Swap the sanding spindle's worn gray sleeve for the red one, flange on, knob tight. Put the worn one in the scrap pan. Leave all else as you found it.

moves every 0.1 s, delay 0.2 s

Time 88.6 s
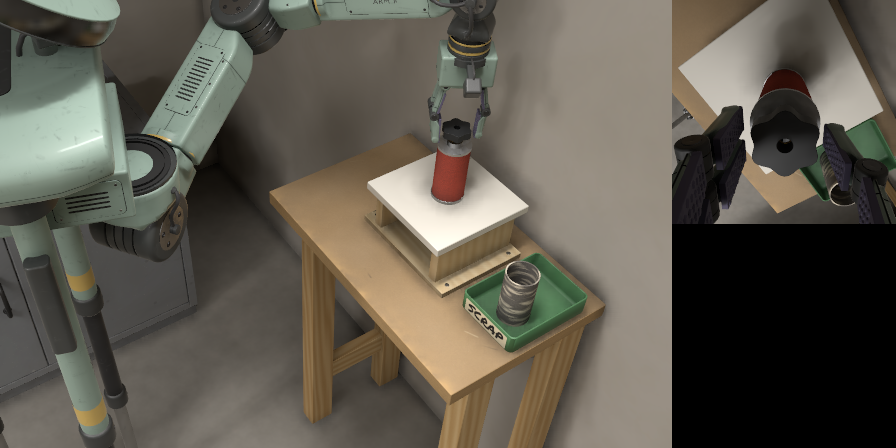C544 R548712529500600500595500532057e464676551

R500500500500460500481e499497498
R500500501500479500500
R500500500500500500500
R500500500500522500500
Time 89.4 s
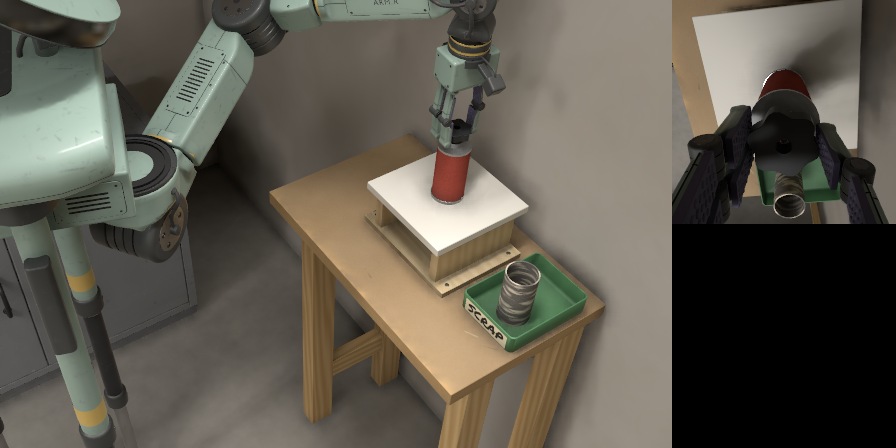C544 R548712529500600500596500527045e465678552

R499500500500559500500
R499500500500559500500e505513503
R499500500500558500500
R499500500500558500500e501502501
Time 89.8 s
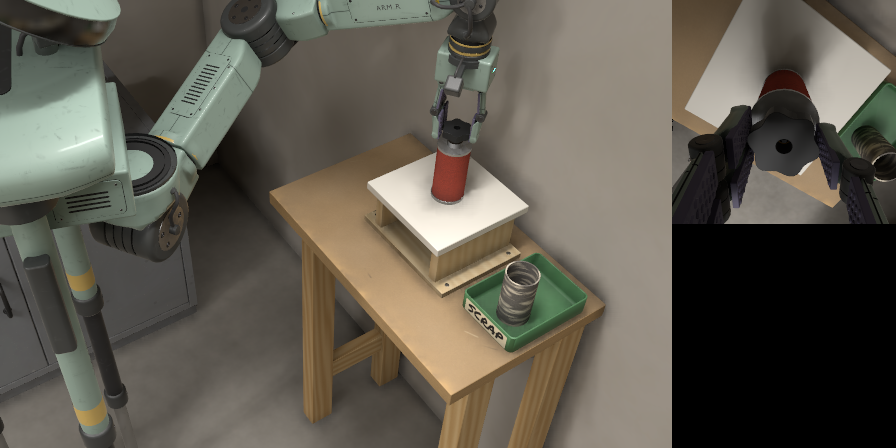C544 R548712529500600500574500433045e468684554

R499500500500559500500e498497500
R499500500500560500500e500502501
R499500500500559500500e498499500
R499500501500558500500e499499500
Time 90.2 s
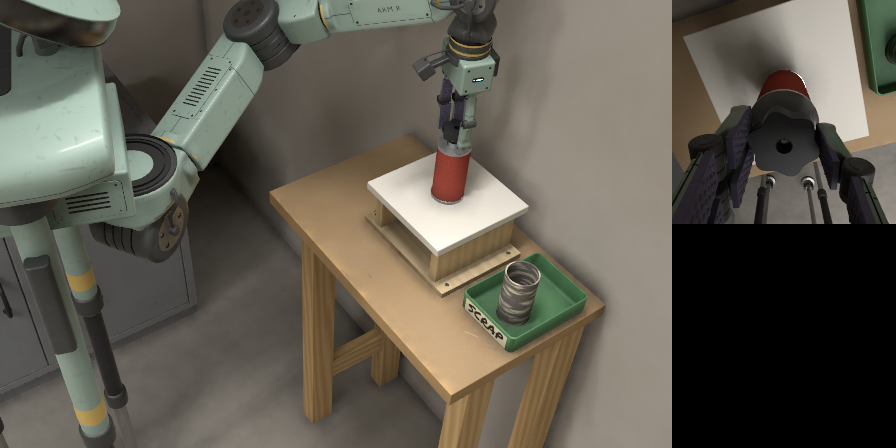C544 R548712529500600500495500400045e468686554

R499500501500558500500e499499500
R499500501500559500500e499498500
R499500501500559500500e501502501
R499500501500558500500e499498500
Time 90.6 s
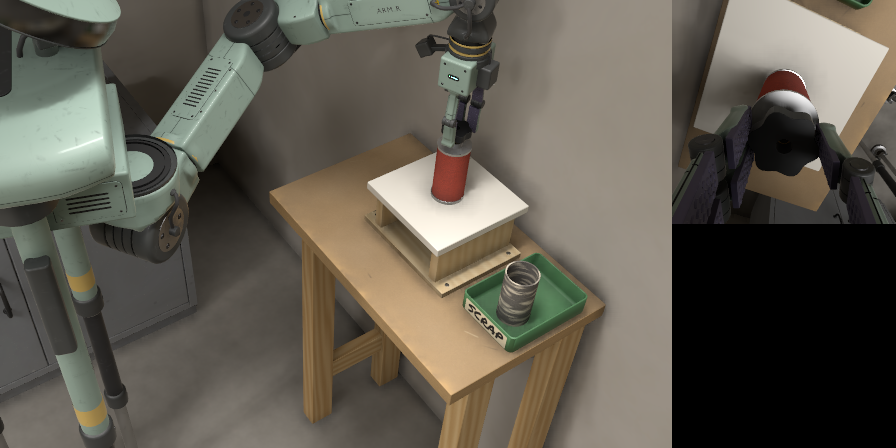C544 R548712529501600500419501441045e468685554

R499500501500559500500e499498500
R499500501500558500500e500500500
R499500501500558500500e500499500
R499500501500559500500e501502501
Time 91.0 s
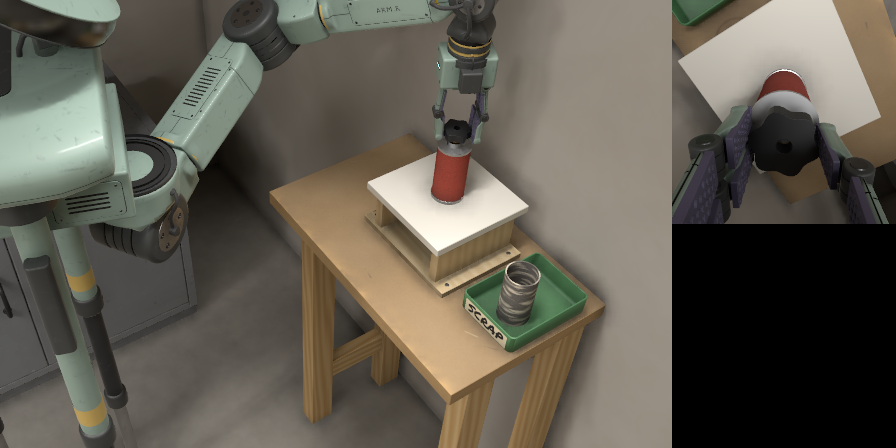C544 R548712529501600500403501525045e468685554

R500500501500559500500e499498500
R500500501500560500500e500498499
R500500501500557500500
R500500501500551500500e505509501
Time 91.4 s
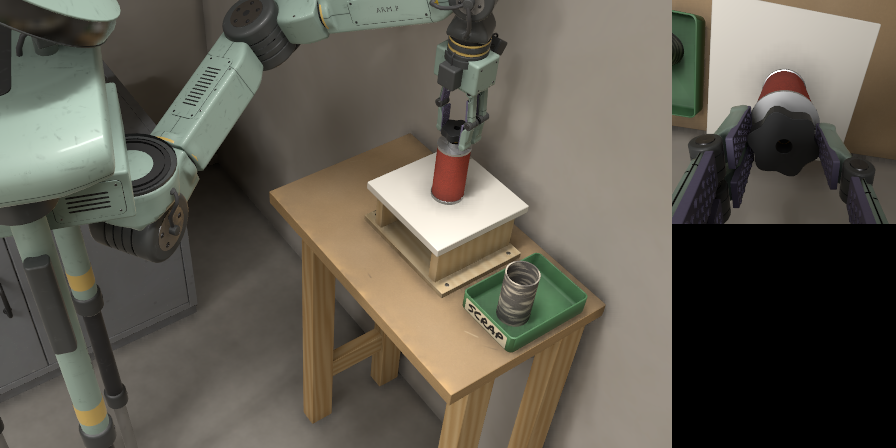C544 R548712529500600500449500586045e468685554

R500500501500540500500
R500500501500523500500
hold
hold
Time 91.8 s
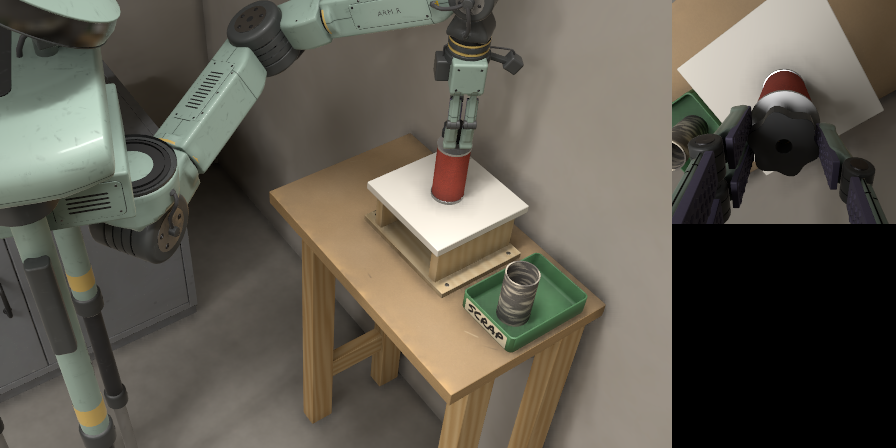C544 R547712529500600500507500600045e469689554

hold
R500500501500494500512
R500500501500486500500e499494499
R500500500500472500500
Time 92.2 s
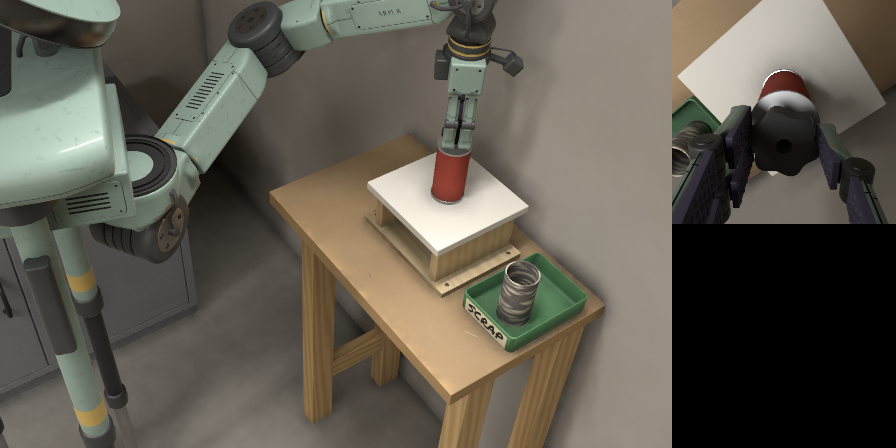C544 R547712529500600500505500600046e469689554

R500500500500459500500e496491499
R500500500500450500500e495488498
R500500500500444500500
R500500499500442500500e494487497
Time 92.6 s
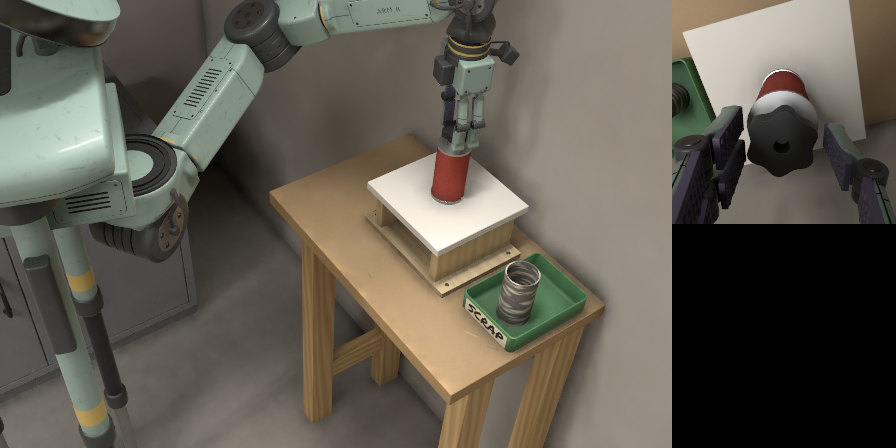C544 R548712529500600500450500586057e467685554

R500500500500441500500
R500499500500443500500e493486496
R500500500500442500500e493483494
R500500500500443500500
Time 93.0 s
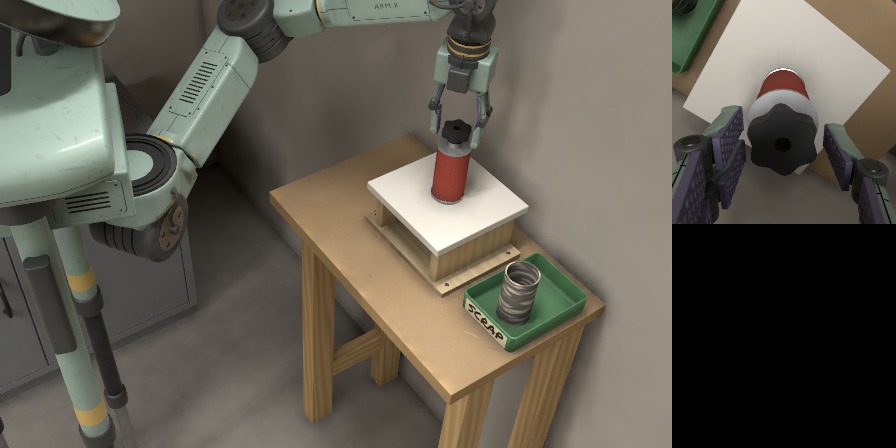C544 R548712529500600500400500506057e465679552

R500500500500442500500e498497499
R500500500500443500500
R500500500500442500500e501502501
R500499500500442500500
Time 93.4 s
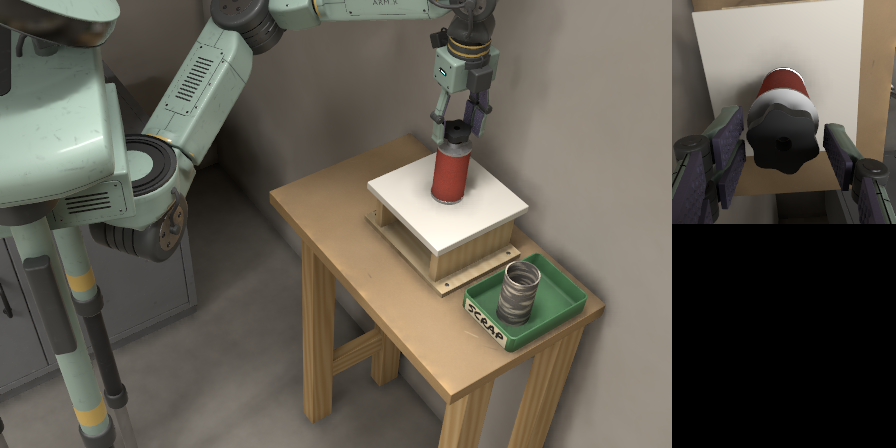C544 R548712529500600500424500435057e464676551

R500500500500442500500e501502501
R500500500500442500500
R500500500500442500500e501502501
R500500500500443500500
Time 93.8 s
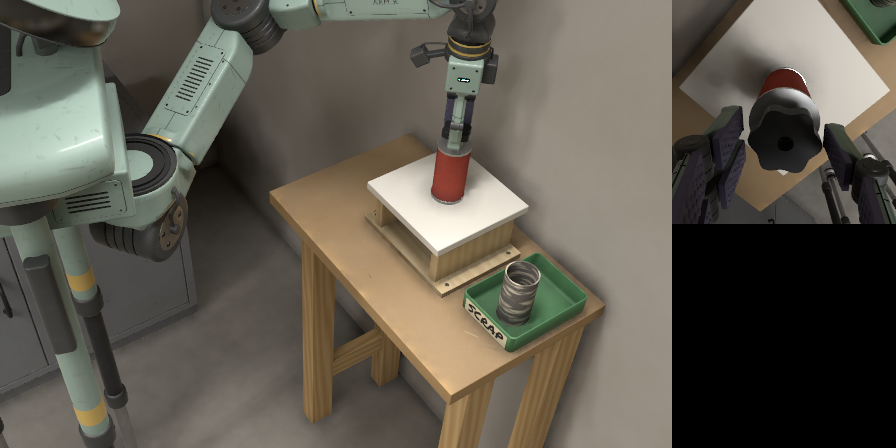C544 R548712529500600500503500400057e464676551

R500500500500443500500e501502500
R500500500500441500500
R500500500500442500500e500501500
R500500500500441500500
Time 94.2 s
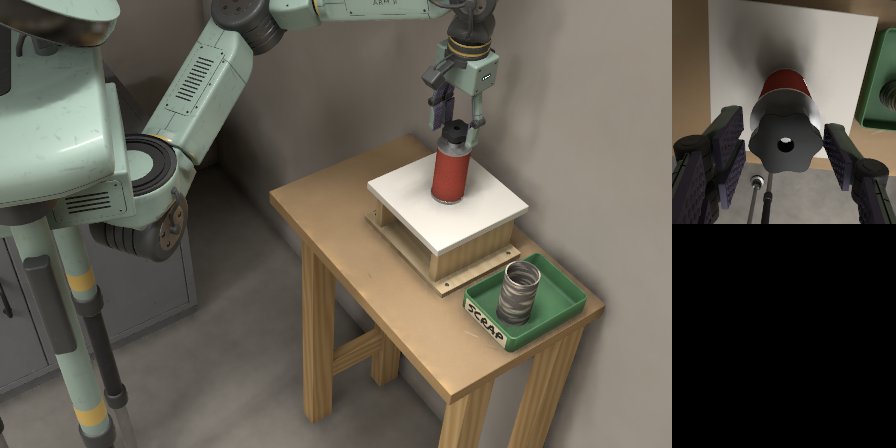C544 R548712529500600500578500437057e464676551

R500500500500442500500e501501501
R500500500500441500500
R500500500500444500500e500500500
R500500500500450500500
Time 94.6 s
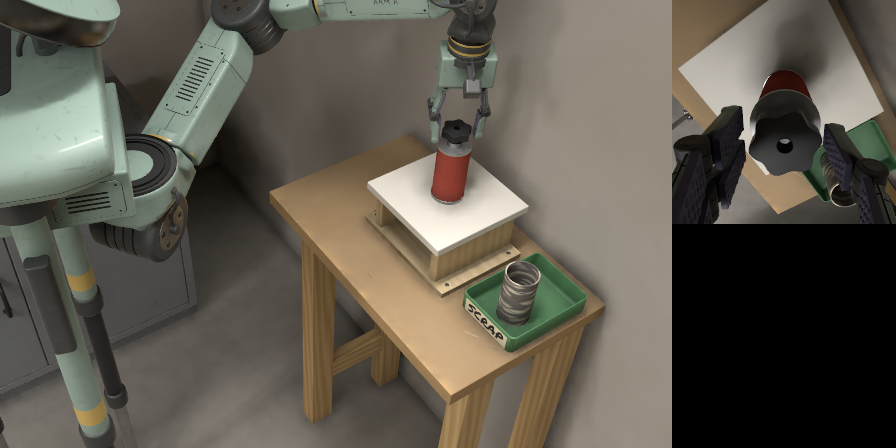C544 R548712529500600500598500521057e464676551

R500500500500460500481
R500500500500478500500
R500500500500499500500
R500500500500522500500
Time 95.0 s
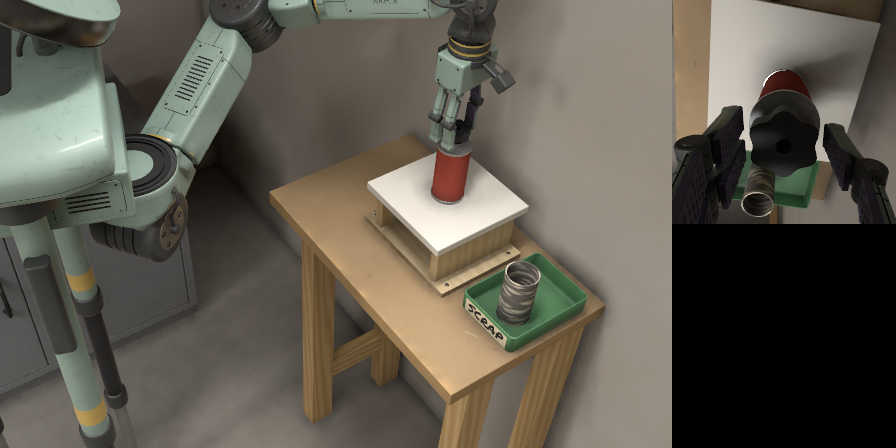C544 R548712529500600500570500571052e463675551

R500500500500540500500
R500500500500551500500
R499501500500556500500e506515505
R499501500500559500490
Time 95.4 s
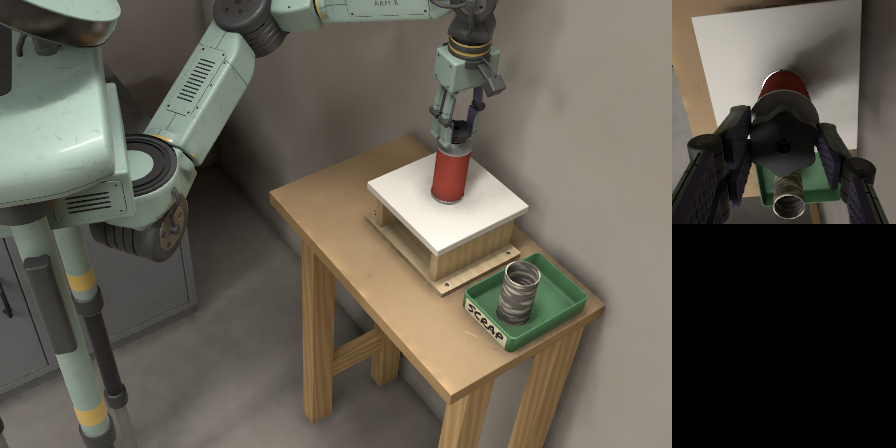C544 R548712529500600500596500527046e465680552

R499501500500560500500e504513504
R499501500499558500500
R499501500499559500500e501505502
R498501500500558500500e499497500
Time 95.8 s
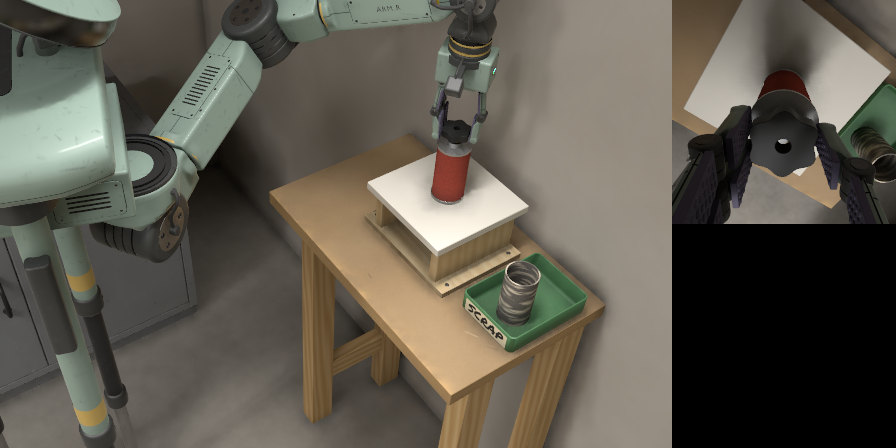C544 R548712529500600500574500433045e468685554

R498501500500559500500
R498501501500559500500e499498500
R498501501500558501500e498497500
R498501501500559501500e499500500
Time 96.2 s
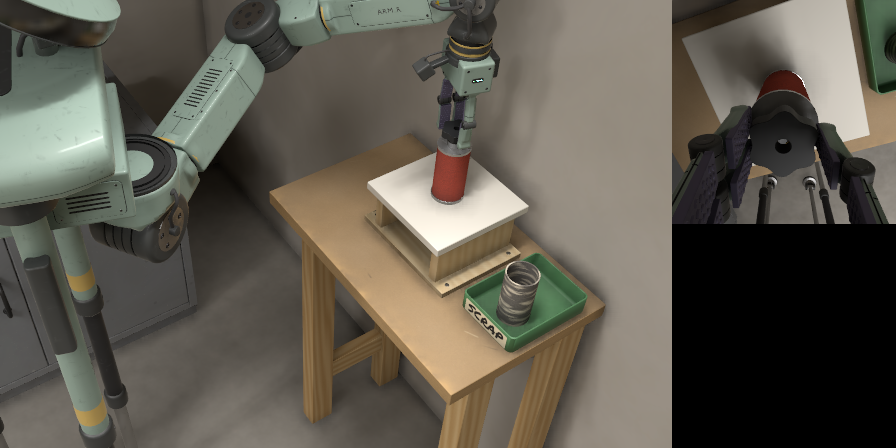C544 R548712529501600500506500400045e468685554

R499501501500558500500e499499500
R499501501500559500500e501503501
R499501502500559500500e500501501
R499501502500558500500e499498500
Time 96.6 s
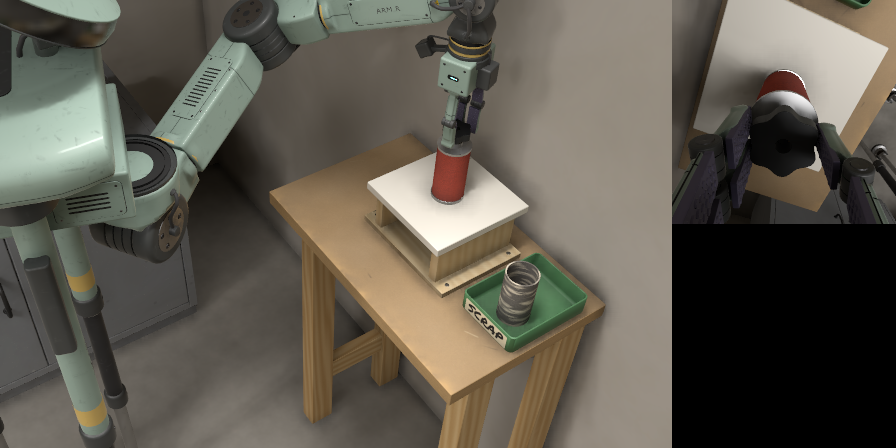C544 R548712529501600500419500441045e468686554

R499501502500559500500e501502501
R500501502500557500500e499498500
R500501502500559500500e500499500
R500501501500558500500e500501500
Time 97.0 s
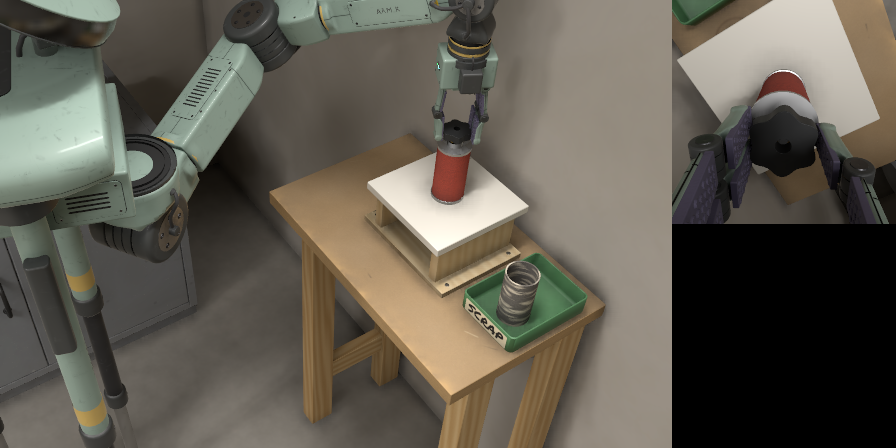C544 R547712529500600500403500526045e468685554

R500501501500558500500e499498500
R500501501500558500500e501501500
R500501501500557500500
R500501501500551500500e503506501
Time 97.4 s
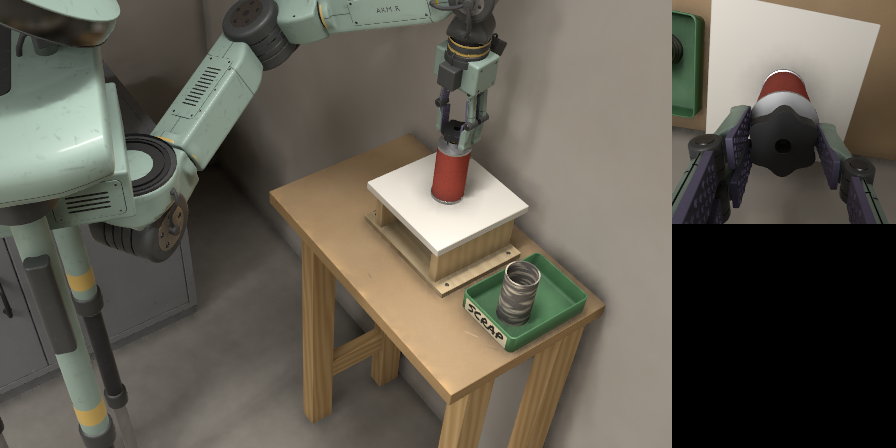C544 R547712529500600500449500586045e468686554

R500501501500541500500e498495499
R500501500500524500500
hold
hold
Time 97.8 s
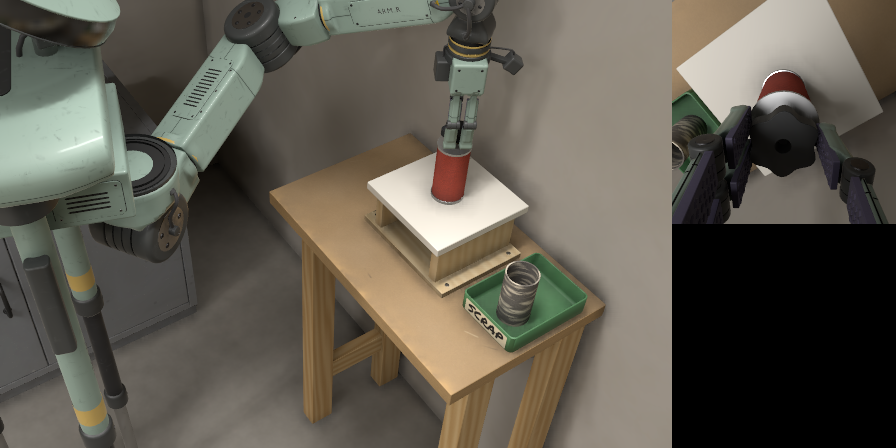C544 R547712529500600500506500600045e468686554

R500500500500500500500
hold
R500500500500499500512
R500500500500494500500
R500500500500487500500e497496500
R500500500500473500500
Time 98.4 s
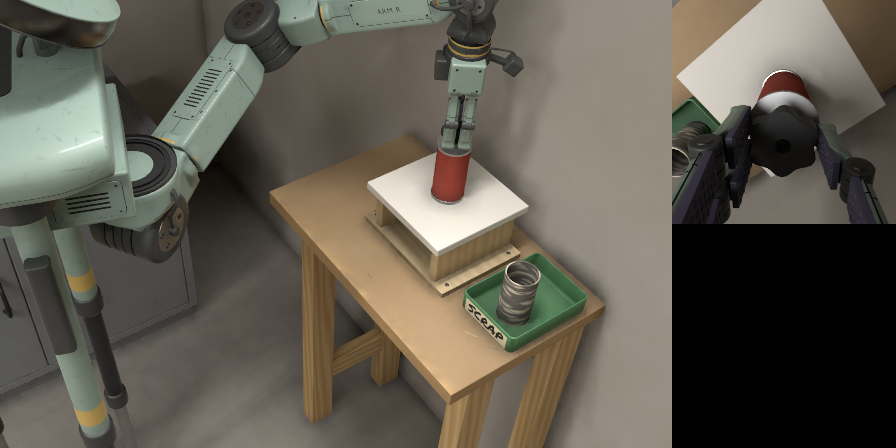C544 R547712529500600500504500600049e468686554

R500500500500459500500e495490498
R500500500500449500500
R500500500500445500500e494486497
R500500500500443500500
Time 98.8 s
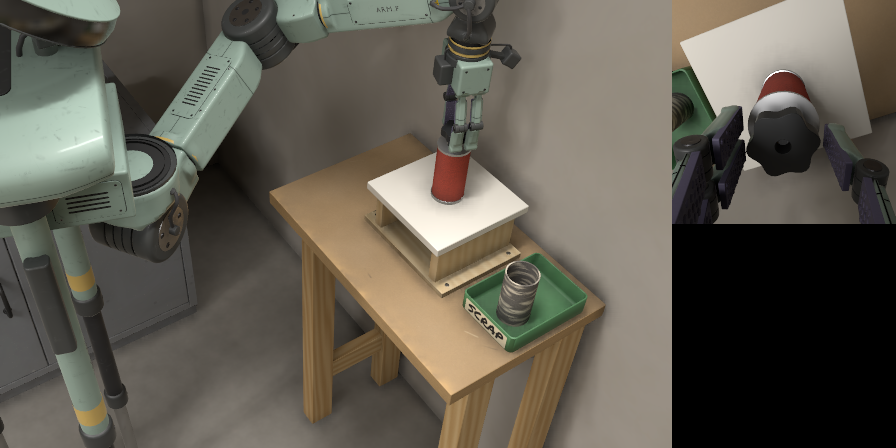C544 R547712529500600500449500586057e466682553

R500500500500443500500e493485495
R500500500500443500500
R500499500500441500500e498496498
R500499500500441500500
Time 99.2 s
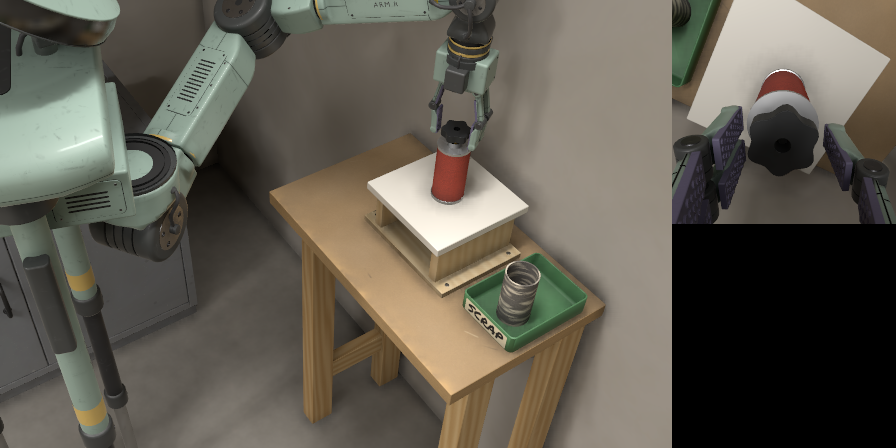C544 R548712529500600500402500518057e464676551

R500500500500442500500e501501501
R500500500500443500500
R500500500500443500500e501502501
R500500501500441500500
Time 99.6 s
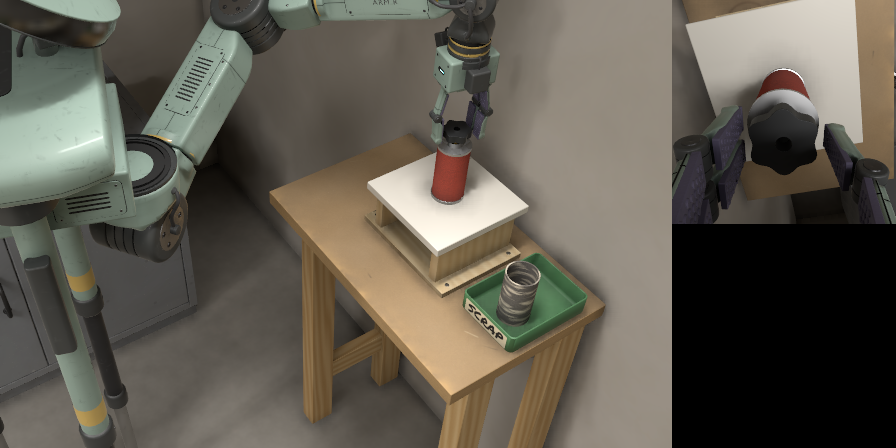C544 R548712529500600500417500444057e463676551

R500501500500443500500e501502500
R500500500500442501500
R500500500500442500500e502502501
R500500500500441500500
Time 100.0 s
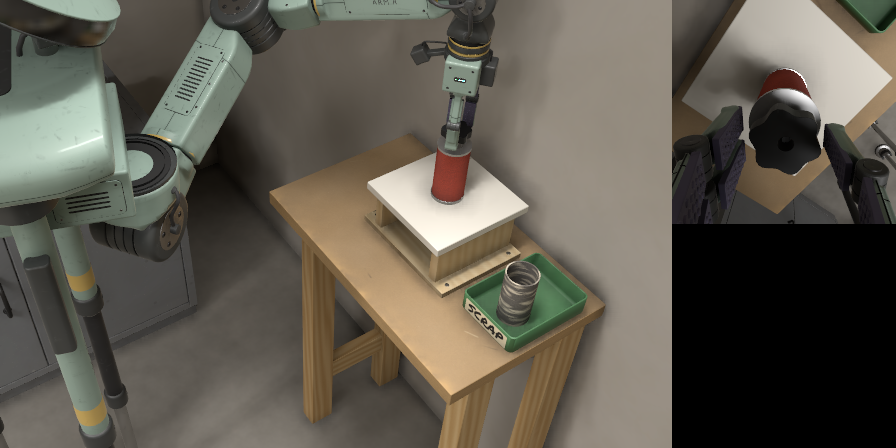C544 R547712529500600500490500401057e464676551

R500500500500444500500e500501500
R500500500500451500500
R500500500500459500480
R500500500500479500500
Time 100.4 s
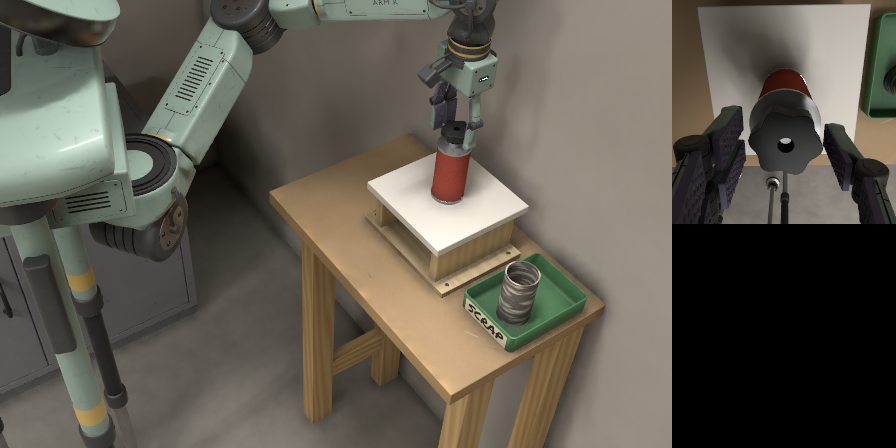C544 R548712529500600500575500434057e464676551

R500500500500499500500
R500500500500522500500
R499500501500540500500e504510504
R499500501500548500500
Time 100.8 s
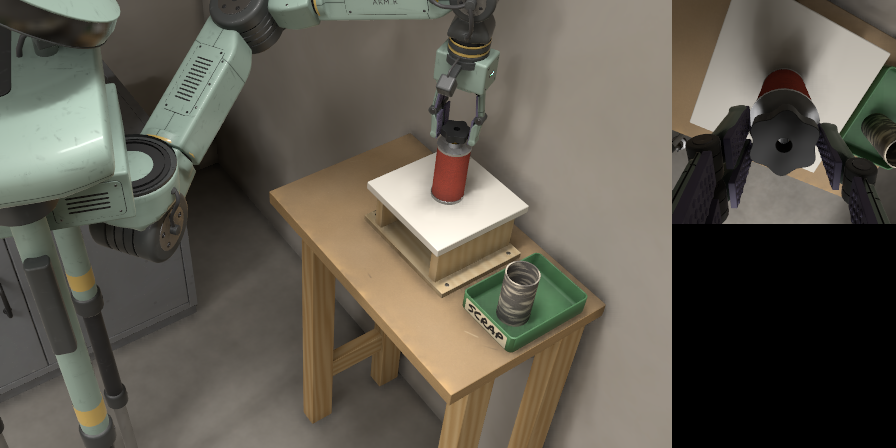C544 R548712529500600500582500443046e464677551

R499500501500550500500e505513505
R499500501500552500500
R499500501500552500500e505511503
R499501501500553500500
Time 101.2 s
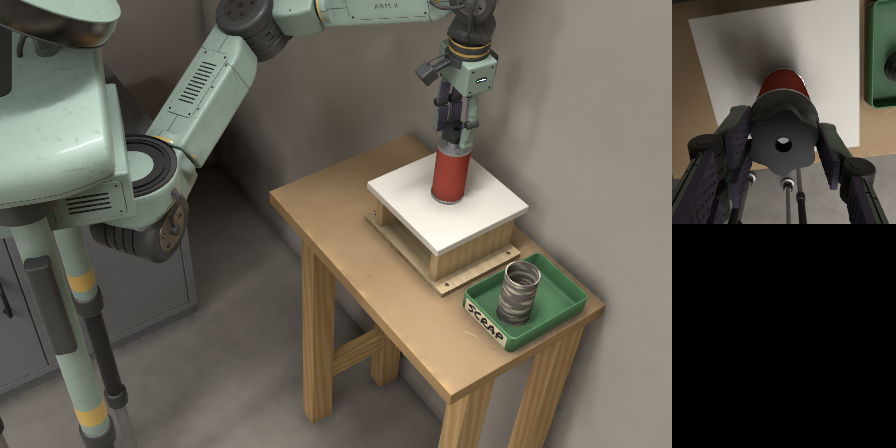C544 R548712529500600500525500403045e466682553

R499501501500552500500e505510502
R500501501500551500500e501502501
R500501501500551500500e498497500
R500501501500552500500
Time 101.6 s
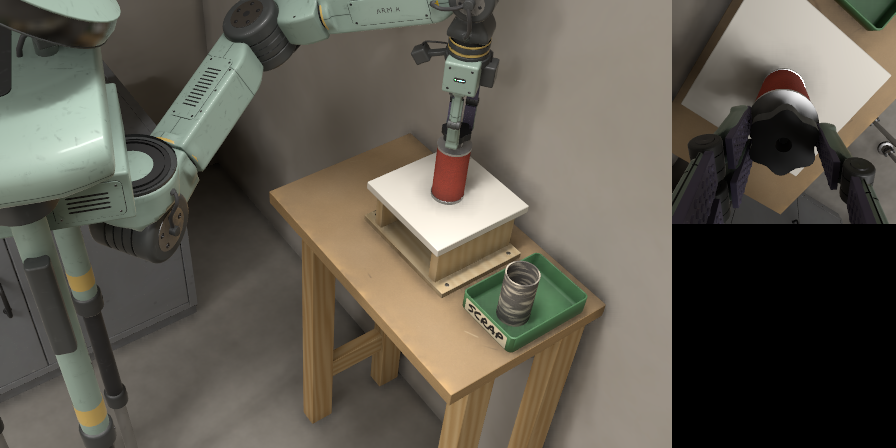C544 R548712529500600500449500414045e468685554

R500501501500551500500e500501500
R500501501500552500500e497497500
R500501501500551500500
R500500501500551500500e500500500
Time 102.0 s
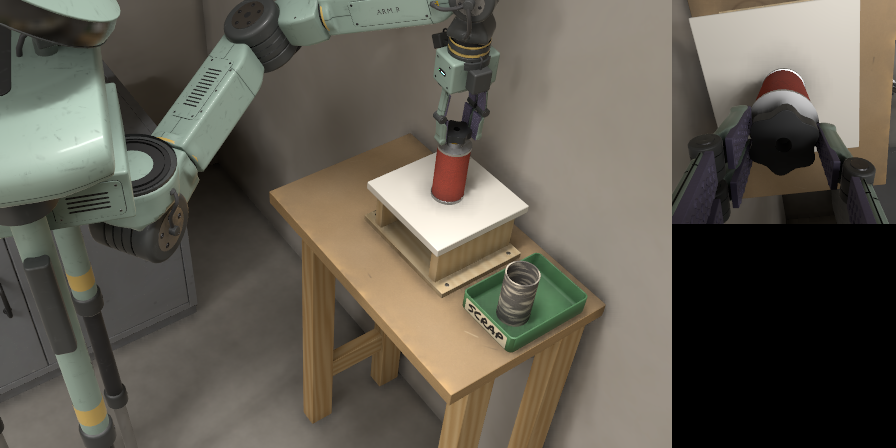C544 R548712529500600500403500475045e468685554

R500500501500550500500e497495499
R500500501500546500500
R500500500500540500500e503505501
R500500500500535500500e500501501
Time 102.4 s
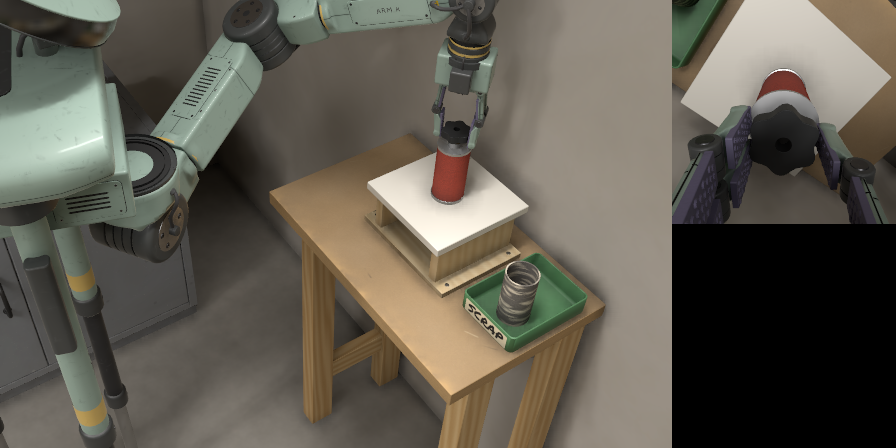C544 R548712529500600500413500549045e468686554

R500500500500529500500e497494499
R499500500500524500500e497494499
R499500500500521500500
R499500500500514501500
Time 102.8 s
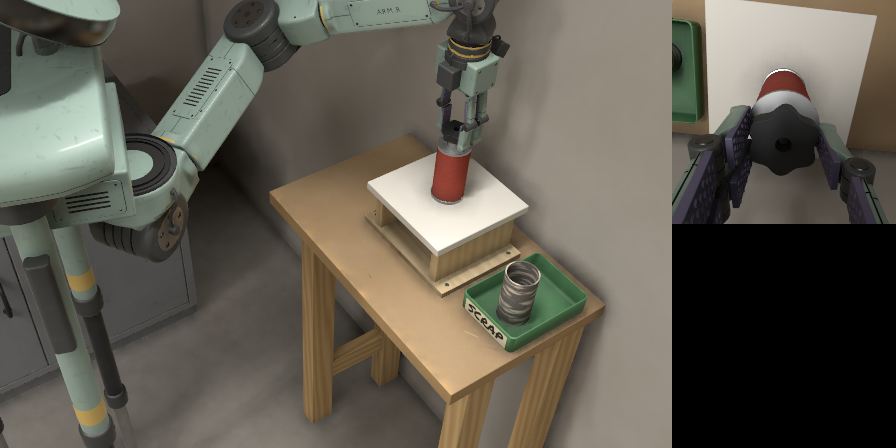C544 R548712529500600500447500585046e467685554

R499500500
hold
hold
R498500500500510500490
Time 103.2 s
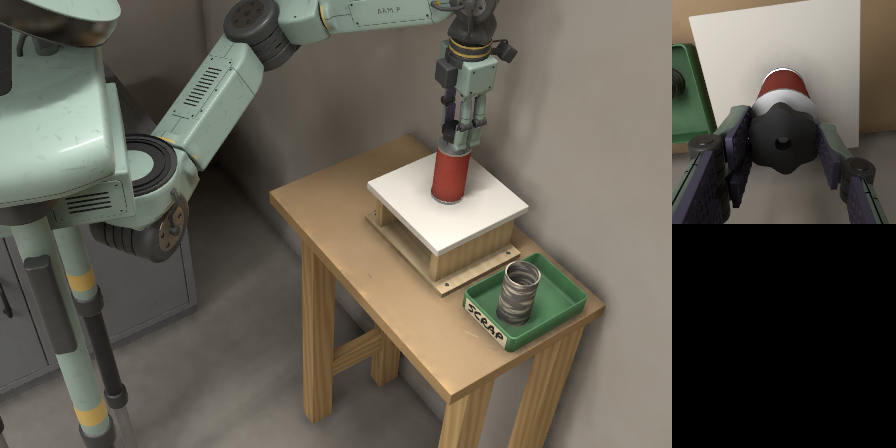C544 R548712529500600500456500590045e468685554

R498500500500517500500e500502501
R498500500500520501500
R497500499500520501500
R497500500500514501500
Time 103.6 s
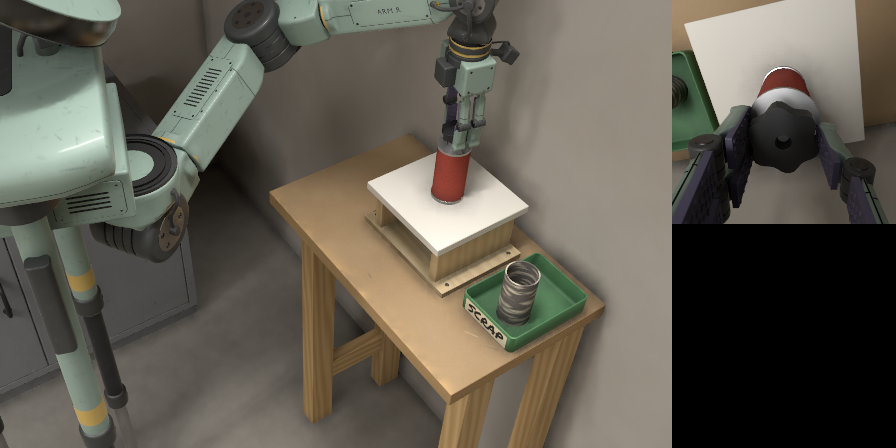C544 R548712529501600500469500595045e468686554

hold
hold
R497500500500504501510
R496500500500504501509
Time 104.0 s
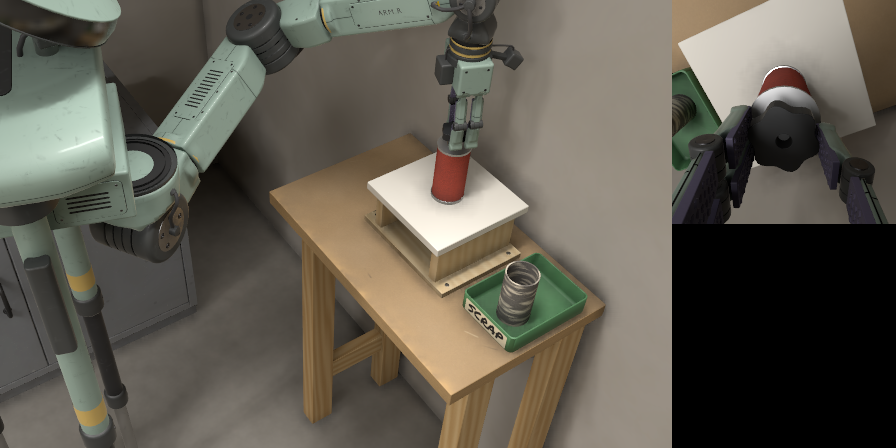C544 R548712529501600500482500598045e469687554

hold
hold
R500498499500501501512
R501490499
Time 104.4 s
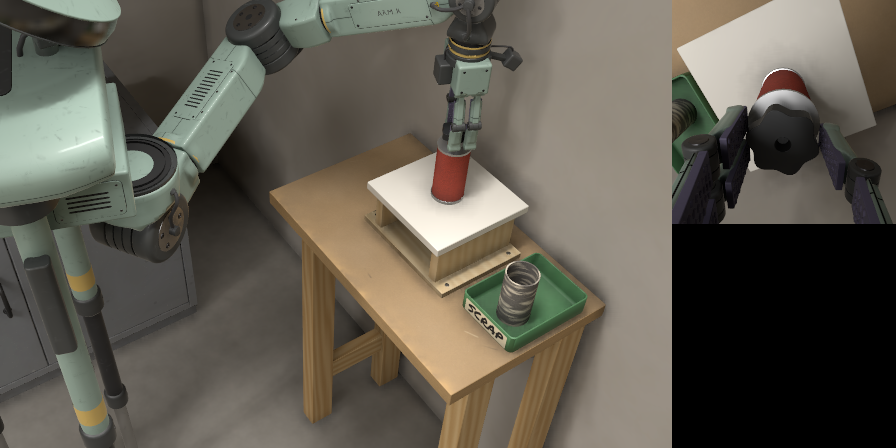C544 R547712529500600500484500599054e468687555

R500479500500500500535e501487493
R496470499e499482492
R492468497e496480492
R483476493e488483498
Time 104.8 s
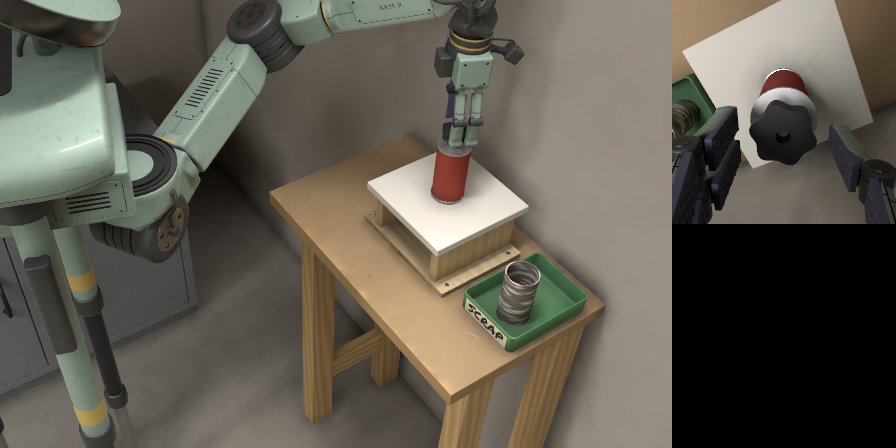C544 R547704529500600500485500599077e469682552

R472483490e479487504
R465490487e475492509
R464494486e475496510
R471496489e480498508
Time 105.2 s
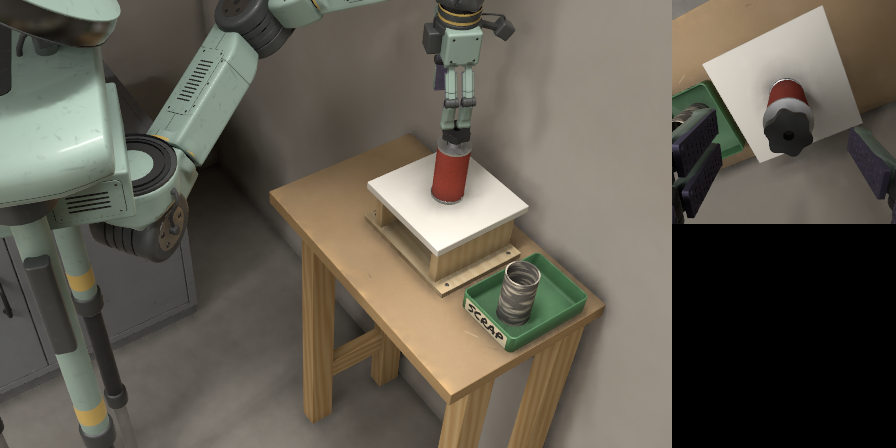C544 R538696525500600500485500599090e461677553

R480498493e487499505
R490499496
hold
R500500499
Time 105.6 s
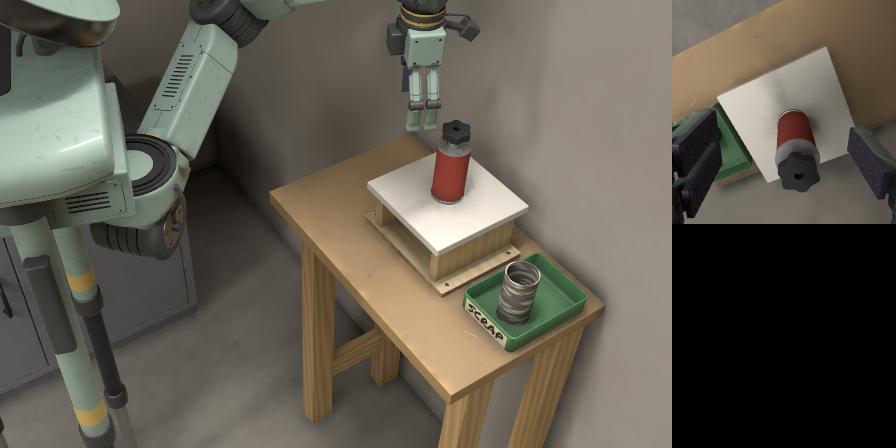C544 R527695521500600501485500599090e455676555

hold
hold
hold
hold
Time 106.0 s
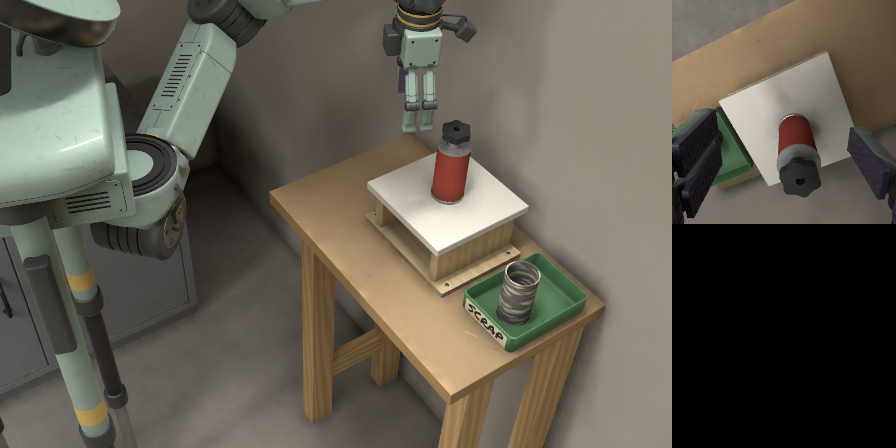C544 R527695521500600500485500599090e455676555

hold
hold
hold
hold
